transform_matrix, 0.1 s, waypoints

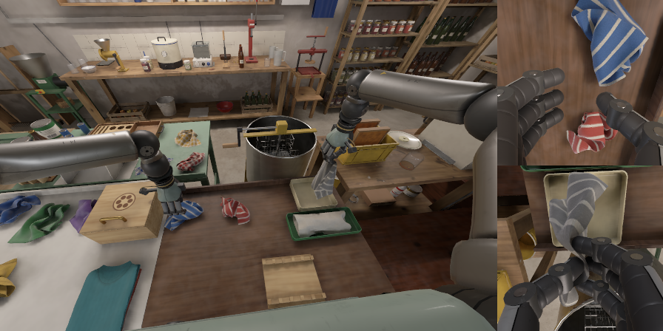R 607 -416 285, -1 -2 -100, -5 100 -2, 0, tips 0 -5 143, 23 2 145, 0 12 148, -23 0 144. L 507 232 186, -1 0 -100, 100 -1 -1, 32, tips 0 26 145, 23 -24 147, 0 -24 146, -23 -24 147. Base. Camera 136 -9 780, 68 -7 -73, -11 -99 0
right matrix: -0.999 -0.046 -0.008 0.607 -0.045 0.999 -0.017 -0.416 0.008 -0.017 -1.000 0.285; gripper: 0.000; thumb: 0.000 -0.005 0.143; index: 0.023 0.002 0.145; middle: 0.000 0.012 0.148; ring: -0.023 0.000 0.144
left matrix: 0.006 1.000 -0.011 0.507 1.000 -0.006 0.002 0.232 0.002 -0.011 -1.000 0.186; gripper: 0.032; thumb: 0.000 0.026 0.145; index: 0.023 -0.024 0.147; middle: 0.000 -0.024 0.146; ring: -0.023 -0.024 0.147
base: 0.000 0.000 0.000

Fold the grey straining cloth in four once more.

right matrix: -1.000 -0.007 0.001 0.606 -0.007 1.000 -0.011 -0.405 -0.001 -0.011 -1.000 0.323; thumb: 0.000 0.001 0.140; middle: 0.000 0.003 0.144; ring: -0.023 0.001 0.145
left matrix: -0.002 1.000 -0.010 0.506 1.000 0.002 -0.005 0.231 -0.005 -0.010 -1.000 0.186; index: 0.023 -0.024 0.146; middle: 0.000 -0.023 0.146
